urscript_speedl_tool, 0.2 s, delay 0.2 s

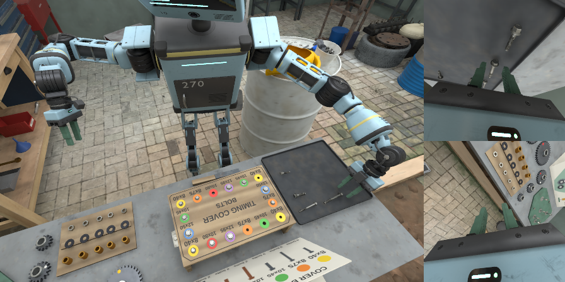R -514 572 494, 5 90 -42, -7 -42 -90, 33. L 524 794 392, -40 90 -17, 40 1 -92, 36. Base. Camera 838, -2 77 64, 100 2 0

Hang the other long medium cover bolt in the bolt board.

speedl(in_tool([0.000, 0.000, 0.000, 0.00, 0.00, 0.00]), a=5) # right
rq_move(179) # right
speedl(in_tool([0.008, -0.002, 0.034, 0.00, 0.00, 0.00]), a=5) # left
rq_move(171) # left
set_base([0.000, 0.000, 0.00])
